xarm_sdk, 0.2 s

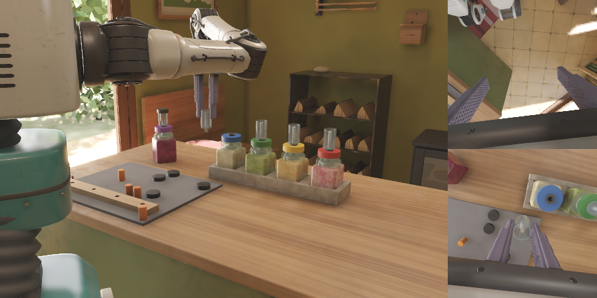R 485 -521 200, 0 0 -100, -77 -64 -1, 31. L 316 197 289, 0 0 -100, 0 100 0, 128. Base. Camera -701 -144 439, 91 -33 -27, -34 -94 0
right.set_servo_cartesian([484.6, -520.6, 200.0, -179.7, 0.1, -50.2])
right.set_gripper_position(206)
left.set_servo_cartesian([316.2, 197.4, 289.2, -180.0, 0.1, -179.9])
left.set_gripper_position(850)
base.move(0.0, 0.0, 0.0)

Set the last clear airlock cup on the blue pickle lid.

right.set_servo_cartesian([480.1, -566.6, 210.0, -179.7, 0.2, -50.6])
right.set_gripper_position(188)
